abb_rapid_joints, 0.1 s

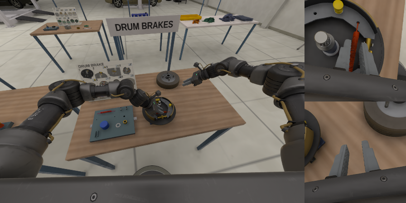R joints 89 37 -113 62 -28 33 -112, 711 -258 133, 28 64 -72, 91 -41 -1, 25. L joints 74 17 -94 99 -43 -14 -100, 497 -67 85, 11 -63 -77, -98 -17 0, 17. Torso joints 821. Base. Head -1 51. Camera 127 -2 644, 63 -1 -78, -2 -100 0
T_ROB_R: MoveAbsJ [88.7,36.9,-112.6,62.3,-27.8,33.2,-112.2], vmax, fine, tool0;
T_ROB_R: g_MoveTo 25.0;
T_ROB_L: MoveAbsJ [73.8,17.1,-93.5,99.1,-43.1,-14.0,-99.7], vmax, fine, tool0;
T_ROB_L: g_MoveTo 16.8;
Set_torso [821.5];
Set_base [0.0,0.0,0.0];
Set_head [-1.1,51.1];

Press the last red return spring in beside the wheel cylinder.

T_ROB_R: MoveAbsJ [88.6,36.8,-112.6,62.4,-27.8,33.0,-112.2], vmax, fine, tool0;
T_ROB_L: MoveAbsJ [76.3,21.7,-93.5,104.2,-43.9,-12.7,-97.8], vmax, fine, tool0;
T_ROB_L: g_MoveTo 28.8;
